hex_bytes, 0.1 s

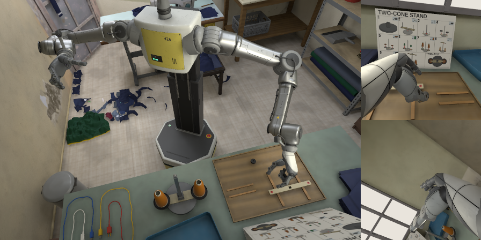R -467 497 653, 82 -8 -57, -57 5 -82, 104, tips 9 -10 133, 25 112 135, 7 113 135, -11 113 131. L 348 995 398, -56 79 -25, -42 -1 91, 35, tips 13 -15 134, 16 -86 136, 7 -47 80, -11 -44 71. Base. Camera 1104, -7 79 61, 100 9 0

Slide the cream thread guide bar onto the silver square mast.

8008008008008008000008008008008008008008008008008008008007717B37B87D67EF832A83800800800800800800800800800800800800800800800
